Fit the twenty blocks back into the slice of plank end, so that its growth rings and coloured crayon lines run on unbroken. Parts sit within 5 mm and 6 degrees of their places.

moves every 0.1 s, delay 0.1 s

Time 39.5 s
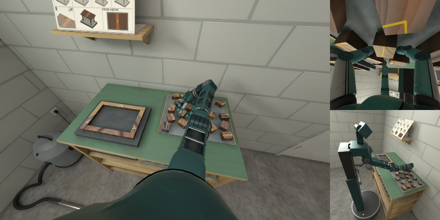C549 R530645370458583464546485412058t500464653i532518653m466520652e536599316

hold
Rt500502500i497498500
Rt500503499i495497499
Ri494497499
Rt500504498i494496499
Ri494496498
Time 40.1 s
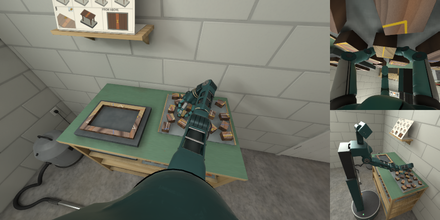C549 R530645370458583464546485413054t500467652i529517653m466520652e536599316

R500500500t500505498
hold
hold
R500492500
R500484500
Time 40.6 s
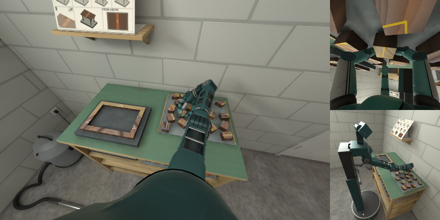C549 R530644370458583464546485413053t500467652i529517653m466520652e536599316

R499476501501499500500
R497472502501497499500
R491472506504492498500
R483475511508485496500
R471478518514475493500
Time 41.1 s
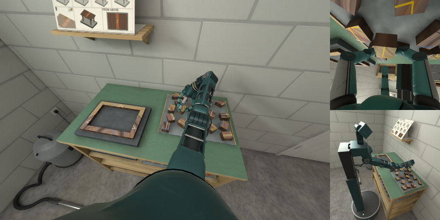C549 R526630373467588465559490419053t500467652i529517653m466520652e534594319

R461479524518467490500
R453482528521460489500
R449485529523457488500
R446490529523455488500
R445493528523455488500
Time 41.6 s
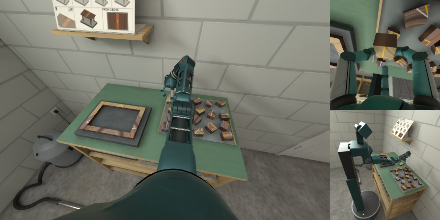C549 R505623387501599488595496469053t500467652i529517653m466520652e514586326

R444496527522455488500
R444498525522454488500
R444500523522454488500
R444501520521453489500
R445500517520453488500
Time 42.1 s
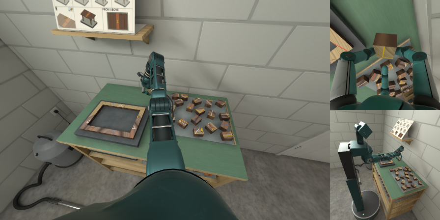C549 R474622402512592538582469548053t500467652i529517653m466520652e493585327

R446500514519453488500
R446500510518453487500
R446499506517452487500
R447498503517452486500
R448497500516452486500
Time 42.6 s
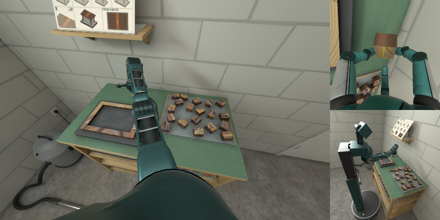C549 R446622406487575565514437576053t500467652i529517653m466520652e478586323

R450497496516452486500
R451497493516452485500
R453498490516453484500
R454498488516453483500
R457499485516453482500
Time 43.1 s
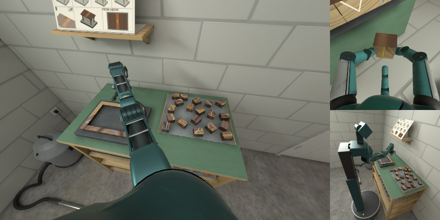C549 R421620402453566558442427536053t500467652i529517653m466520652e468587318

R459501483516454482500
R461502481516454481500
R463504479516455480500
R466507477517455479500
R468510477517457478500
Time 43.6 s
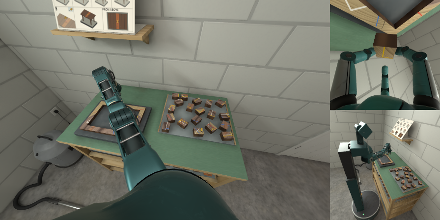C549 R402623391440573532422453459053t500467652i529517653m466520652e459589313

R472511478516461479500
R477512480513466481500
R484514485510475486500
R490513490507484491500
R495512495504492496500
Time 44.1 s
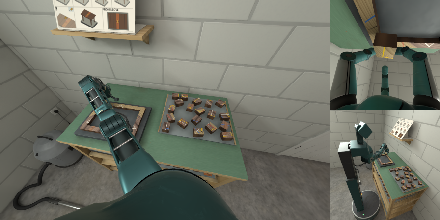C549 R393629383448583520441482421053t500467652i529517653m466520652e453592307

R499508498
R501505500
hold
hold
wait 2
R500500500
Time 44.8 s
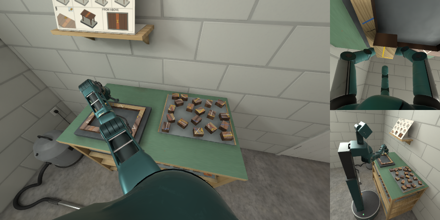C549 R392632383448583520443484419053t500467652i529517653m466520652e453594306

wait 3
R500501500499501499500
R500503501499501498500
R499506501499501498500
R500509500
R500510500
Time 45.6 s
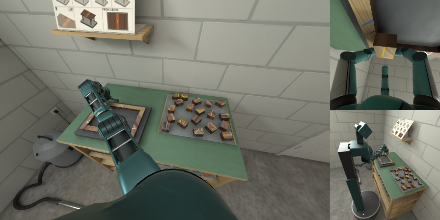C549 R392634383450584520442484420053t500467652i529517653m466520652e452591307

R500510500
R500508501
R499506502
R498503503
R498501502
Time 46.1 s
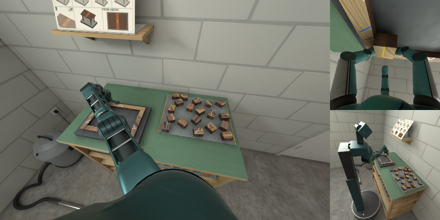C549 R392638384450584520442484420053t500467652i529517653m466520652e452590307

R499500501
hold
hold
Rt500491500i508504500
Rt500485500i510506500
Rt500485500i510506500
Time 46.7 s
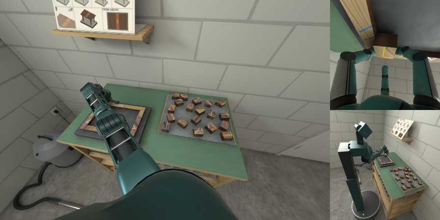C549 R391638384450584520442484420062t500460652i534519653m466520652e452588308

R500501500t500494500
Rt500502501i501500500
Rt500505501i498499500
hold
hold
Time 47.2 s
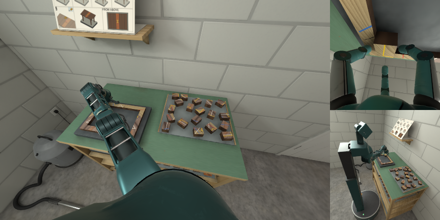C549 R391638384450584520442484420068t500457653i538522653m466520652e452588308

hold
hold
R500493500t500496500i503501500m494503500
R501485500
R502477501t500497500
R507476502499501500500
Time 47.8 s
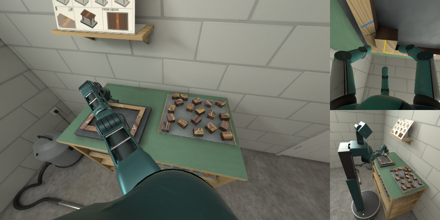C549 R392632384450584520441484421074t500454653i539523653m461523652e452588308

R516482505497502499500
R528491508496503497500
R542499512494505496500
R554502514492506496500
R563503515492507497500
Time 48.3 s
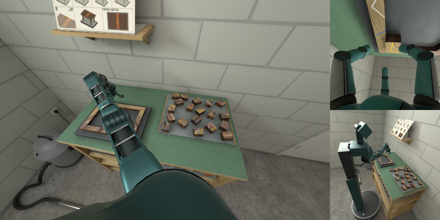C549 R411629389456588515434480427075t500454653i540523653m461523652e459588313

R567502514492507497500
R568502512492507497500
R568501510493507497500
R568501508494508498500
R569501507494508499500
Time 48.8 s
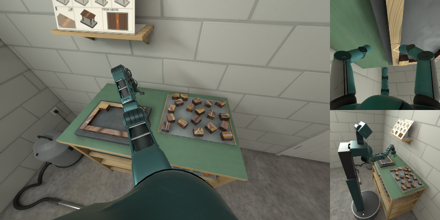C549 R446630395461591510424474440075t500454653i540523653m461523652e475594319

R568499506495508499500
R569499504496509499500
R569499502497509499500
R569499501498509500500
R568499500499509500500
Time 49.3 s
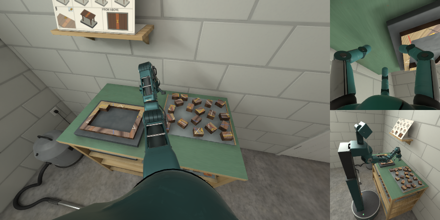C549 R478629396463592511417472452075t500454653i540523653m461523652e493598322

R569499498500510500500
R569498497501510499500
R569499495502511499500
R568499493502511499500
R568501491503512499500
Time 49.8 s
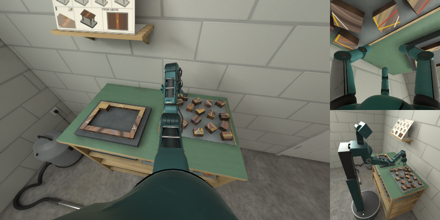C549 R513629394466592519409473468075t500454653i540523653m461523652e511603320

R567501489504512499500
R567502487504512499500
R566504484504512499500
R564505483504512499500
R556507483504511499500
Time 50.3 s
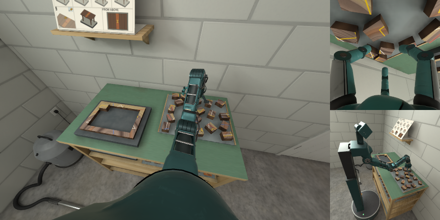C549 R547630388472590532404476486075t500454653i540523653m461523652e528608313

R546507485504510499500
R532511488503507499500
R520512492502505499500
R509513496
R503511499
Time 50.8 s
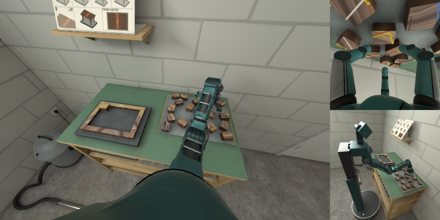C549 R563636383477589540403477496075t500454653i540523653m461523652e534613308

hold
hold
hold
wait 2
R499506501
R498512501
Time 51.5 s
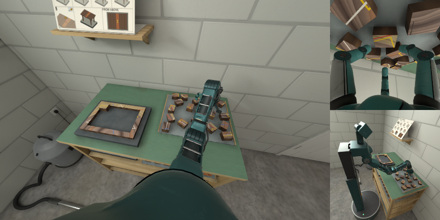C549 R563637383478589540403477496075t500454653i540523653m461523652e534614307

R499515501499500499500
R500513500
R500509500500500500500
R500506500
hold
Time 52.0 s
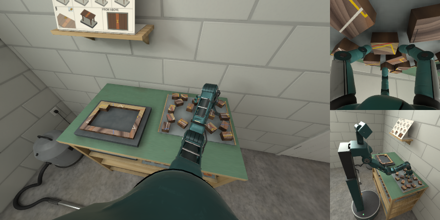C549 R562643383478589539403478496075t500454653i540523653m461523652e533616306

hold
hold
Rt500507500i494496500
hold
hold
hold
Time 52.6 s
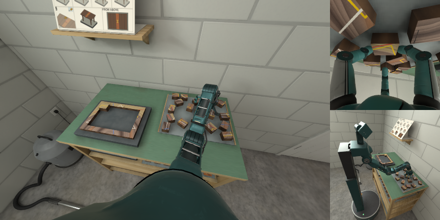C549 R562643383478589539403478496067t500460653i535520653m461523652e533616306

Rt500504499i496498499
Rt500505499i494497499
Rt500506499i493496499
Rt500507499i491495498
Ri490494498
Rt500507499i489494497
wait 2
R499493500
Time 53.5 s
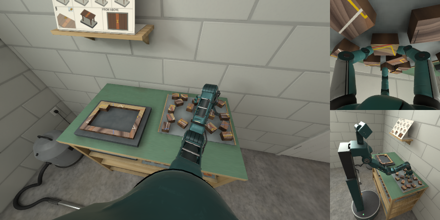C549 R562643383478589539403478496066t500461653i534520652m461523652e533616306

R499485500
R499476500
R499471502501501501500
R495471508503505503500
R488475515506511507500
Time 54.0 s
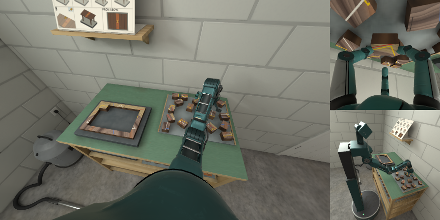C549 R562632384478588541403476498066t500461653i534520652m461523652e534612309

R479477524510519513500
R471477533513526518500
R464478538513532523500
R460482538513536527500
R459487535511538528500
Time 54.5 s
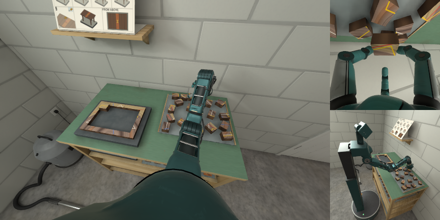C549 R546621401478569569424443532066t500461653i534520652m461523652e528607315

R459492531508539529500
R459495527506538529500
R460499521504538529500
R461502515501538528500
R460503510499539528500
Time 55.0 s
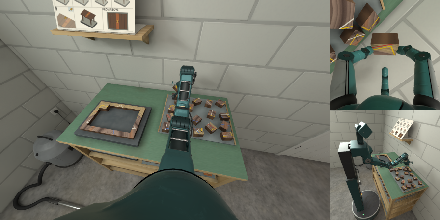C549 R526619414500556583492417555066t500460653i534519652m461523652e516604319

R459503504497539528500
R458503497494539527500
R457503490491539526500
R456503484489539526500
R454502478487539525500
